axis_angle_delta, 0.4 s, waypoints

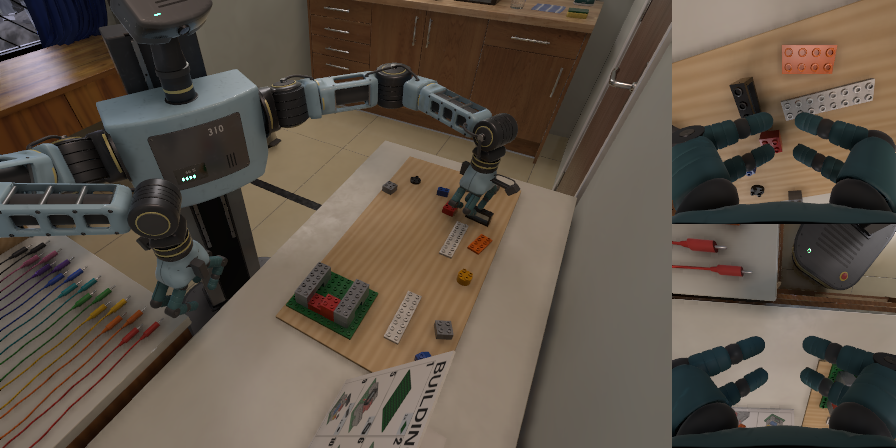R 385 -132 877, 0 0 -100, -50 86 0, 32, tips 19 -24 109, 19 24 109, -19 24 109, -19 -24 109. L 460 524 823, 0 -2 -100, 17 -99 2, 18, tips 19 17 109, 19 -17 109, -19 -17 109, -19 17 109. Base. Camera 870 -124 1451, -61 38 -69, 54 84 -2

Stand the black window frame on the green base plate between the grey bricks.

right position: 0.0 0.0 0.0; gripper: 3.2; thumb: 0.0 0.0 0.0; index: 0.0 0.0 0.0; middle: 0.0 0.0 0.0; ring: 0.0 0.0 0.0
left position: 0.4 5.0 -0.2; rotation: 0.13 0.03 0.99 8.6; gripper: 1.8; thumb: 0.0 0.0 0.0; index: 0.0 0.0 0.0; middle: 0.0 0.0 0.0; ring: 0.0 0.1 0.0
base: 0.0 0.0 0.0
